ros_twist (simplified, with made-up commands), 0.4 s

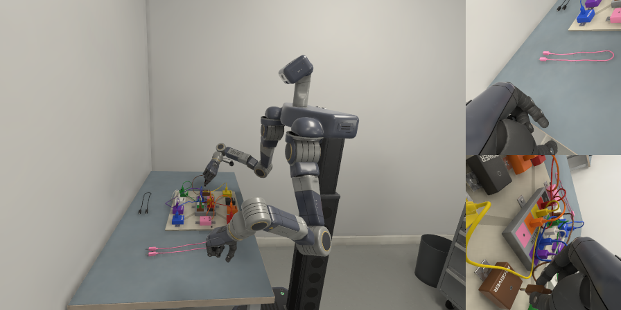R 411 -414 892, 53 0 -85, 0 100 0, 1, tips 16 34 125, 16 57 125, 7 45 64, -10 43 56, -22 42 51. L 360 367 965, -8 -11 -99, -82 57 0, 9, tips 14 -30 124, 15 -64 125, 6 -44 74, -10 -40 66, -21 -39 60. Base. Camera 427 1033 1485, -11 -96 -27, -99 10 5

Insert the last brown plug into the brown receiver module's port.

right_twist: {linear: {x: -0.002, y: -0.001, z: -0.017}, angular: {x: 0.04, y: 0.00, z: 0.02}}
right_gripper: {position: 0.000}
right_thumb: {thumb_x: 0.000, thumb_y: 0.000, thumb_z: 0.000}
right_index: {index_x: 0.000, index_y: 0.000, index_z: 0.000}
right_middle: {middle_x: 0.000, middle_y: 0.000, middle_z: 0.000}
right_ring: {ring_x: 0.000, ring_y: 0.000, ring_z: 0.000}
right_little: {little_x: 0.000, little_y: 0.000, little_z: 0.000}
left_twist: {linear: {x: 0.000, y: 0.000, z: 0.000}, angular: {x: 0.00, y: 0.00, z: 0.00}}
left_gripper: {position: 0.009}
left_thumb: {thumb_x: 0.000, thumb_y: 0.000, thumb_z: 0.000}
left_index: {index_x: 0.000, index_y: 0.000, index_z: 0.000}
left_middle: {middle_x: 0.000, middle_y: 0.000, middle_z: 0.000}
left_ring: {ring_x: 0.000, ring_y: 0.000, ring_z: 0.000}
left_little: {little_x: 0.000, little_y: 0.000, little_z: 0.000}
cmd_vel: {linear: {x: 0.000, y: 0.000}, angular: {z: 0.000}}
